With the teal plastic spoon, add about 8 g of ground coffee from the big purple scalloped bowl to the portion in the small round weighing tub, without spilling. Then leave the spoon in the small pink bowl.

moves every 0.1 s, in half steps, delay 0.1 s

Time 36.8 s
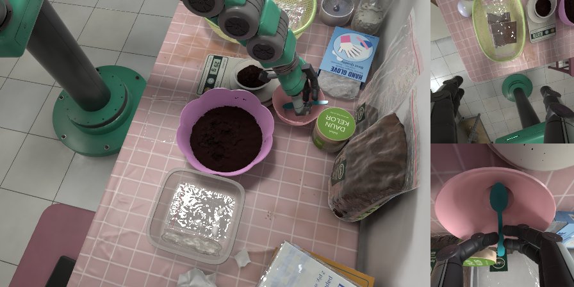C566 R543673352549586485528501596005t500486630i512508630m488509631e456581376 L475595449500600500446500416126t500575645i512426647m488426647e419514475

Rt500497500i500507500m500506500
hold
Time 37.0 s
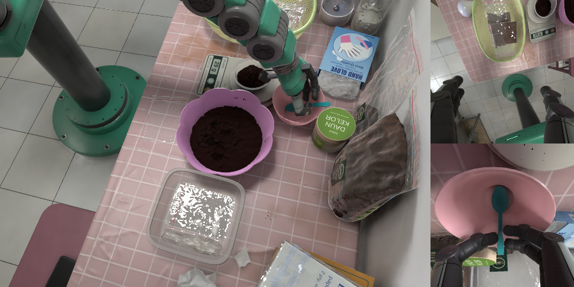C566 R543673352549586485528501596010t500484630i512511630m488511631e456581376 L475595449500600500446500416126t500575645i512426647m488426647e419514475

hold
hold
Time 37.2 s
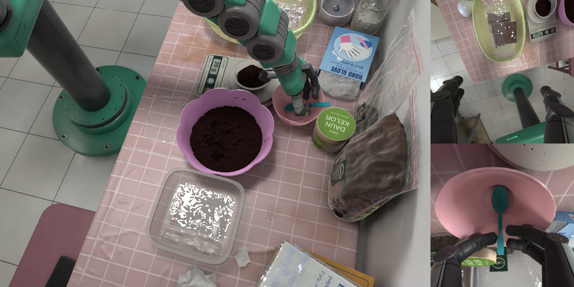C566 R543673352549586485528501596014t500484629i512514630m488514631e456581376 L475595449500600500446500416126t500575645i512426647m488426647e419514476

hold
R497496500
R496488502
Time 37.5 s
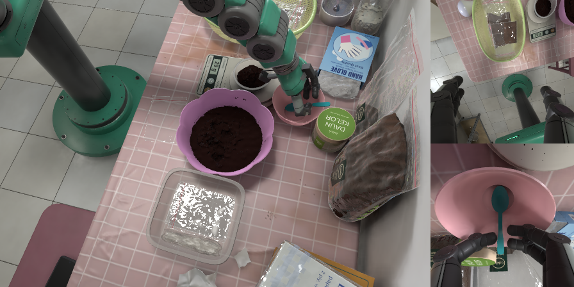C566 R543673352549586485528501596014t500484629i512515630m488515631e456581377 L475595449500600500446500416126t500575645i512426647m488426647e419514476

R490476502
R485462505
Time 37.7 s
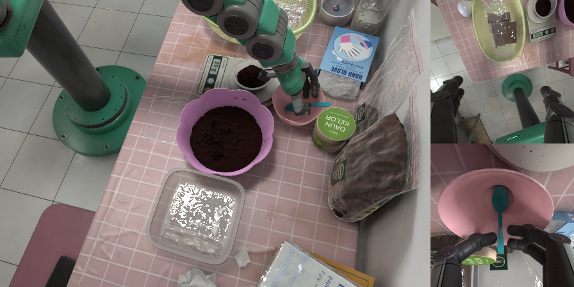C566 R542671352549586485528501596014t500484629i512515630m488515631e455579377 L475595449500600500446500416126t500575645i512426647m488426647e419514476

R479448505t500495500i500505500m500505500
R478434504t500492500i500508500m500508499
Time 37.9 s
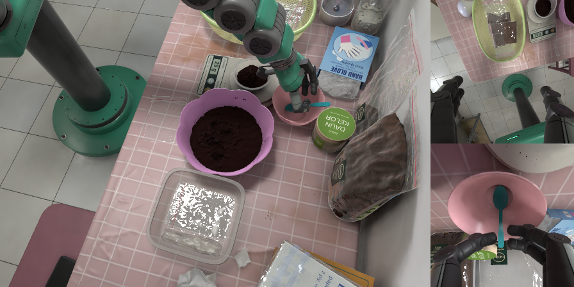C566 R540667352549586485528501596015t500483629i512515630m488515631e453573377 L475595449500600500446500416126t500575645i512426647m488426647e419514476

R472428499t500496500i500504500m500505500
R460430494t500493500i500507500m500507500
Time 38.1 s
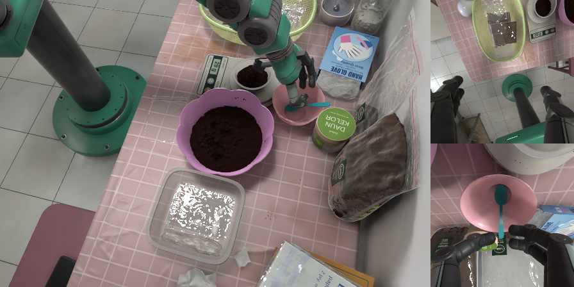C566 R538660353549586485528501596024t500478629i512520630m488520630e450566377 L475595449500600500446500416126t500575645i512426647m488426647e419514475

R445432483t500493500i500507500m500508500
R433436476m500507500
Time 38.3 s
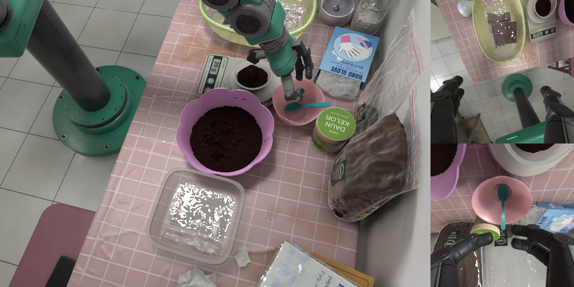C566 R533652352550586485528501596030t500476629i512523631m488522631e445558376 L475595449500600500446500416126t500575645i512426647m488426647e419514476

R425440470
R424444468
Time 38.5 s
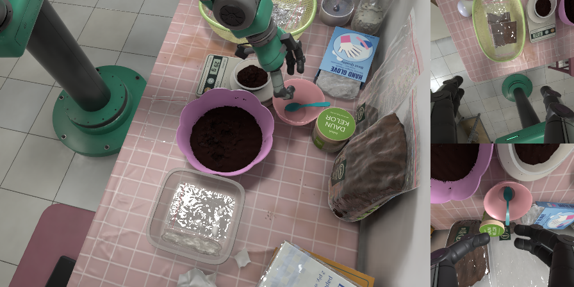C566 R525645349550585485528501596038t500472629i512527631m488527631e438550374 L475595449500600500446500416126t500575645i512426647m488426647e419514476

R435452471
R455464479
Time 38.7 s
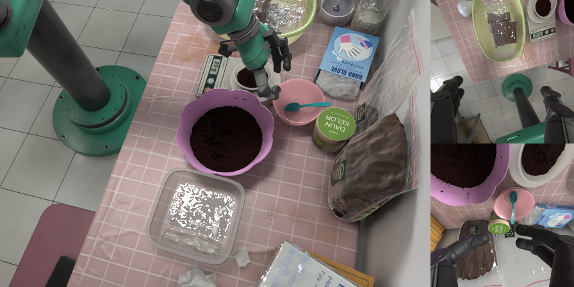C566 R517640346550586485528501596040t500471629i512528631m488528631e431543371 L475595449500600500446500416126t500575645i512426647m488426647e419514476

R472482489
R488494495
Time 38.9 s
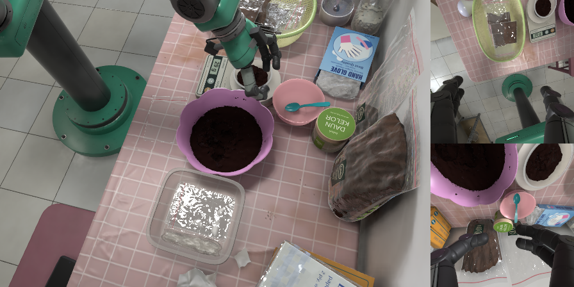C566 R513636344549586485528501596040t500471629i512528631m488528631e428541370 L475595449500600500446500416126t500575645i512426647m488426647e419514476

hold
R501498499
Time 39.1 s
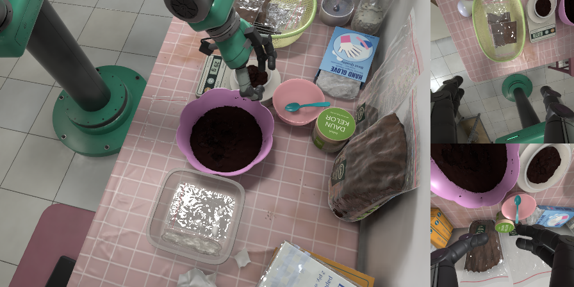C566 R512636344549586485528501596040t500471629i512528631m488528631e428540370 L475595449500600500446500416126t500575645i512426647m488426647e419514476

hold
hold
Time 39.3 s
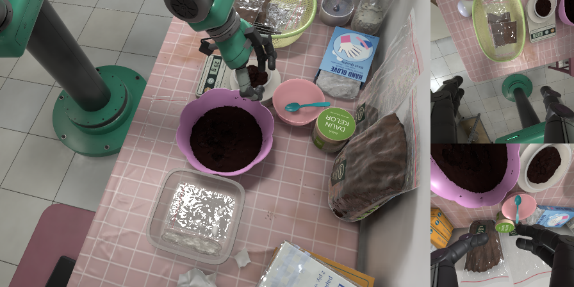C566 R512636343549586485528501596040t500471629i512528631m488528631e428540370 L475595449500600500446500416126t500575645i512426647m488426647e419514475

hold
hold
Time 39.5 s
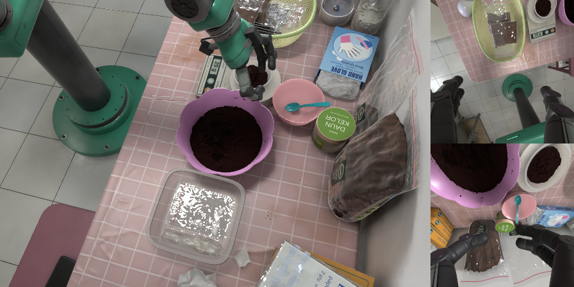C566 R512636343549586485528501596040t500471629i512528631m488528631e428540370 L475595449500600500446500416126t500575645i512426647m488426647e419514475

hold
hold
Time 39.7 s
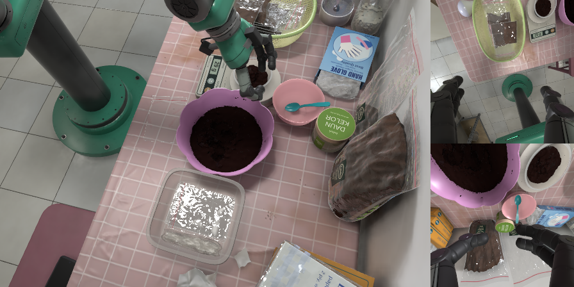C566 R512636343549586485528501596040t500471629i512528631m488528631e428540370 L475595449500600500446500416126t500575645i512426647m488426647e419514475

hold
hold
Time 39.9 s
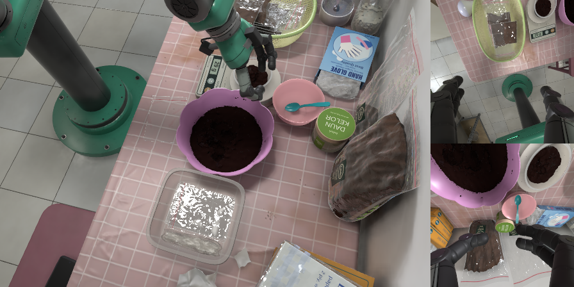C566 R512636343549586485528501596040t500471629i512528631m488528631e428540370 L475595449500600500446500416126t500575645i512426647m488426647e419514475

hold
hold
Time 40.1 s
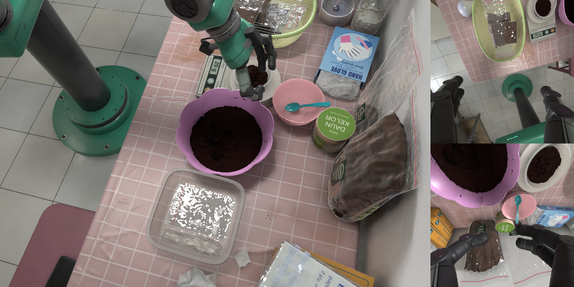C566 R512636343549586485528501596040t500471629i512528631m488528631e428540370 L475595449500600500446500416126t500575645i512426647m488426647e419514475

done
